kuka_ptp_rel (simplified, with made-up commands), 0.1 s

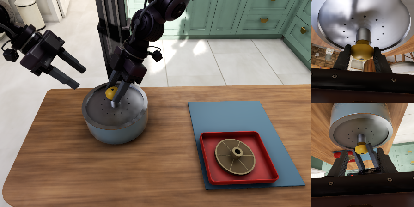R joints 31 31 -40 91 -71 -15 31, 467 -26 183, 5 64 -77, -100 8 0, 55. L joints 70 45 -109 99 -25 -10 71, 478 66 129, 27 -49 -83, 88 47 1, 42. Torso joints 946. Base. Camera 886 164 530, -67 4 -74, 4 100 2

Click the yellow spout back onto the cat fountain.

R: PTP_REL {A1 0.14, A2 -0.09, A3 -0.03, A4 -0.28, A5 -0.05, A6 0.07, A7 -0.08}
L: PTP_REL {A1 -0.22, A2 -0.31, A3 0.00, A4 -0.55, A5 0.13, A6 0.18, A7 -0.12}
L: GRIP(32.4)
SET_base({forward -0.1, left 0.2, turn_left 0.05})
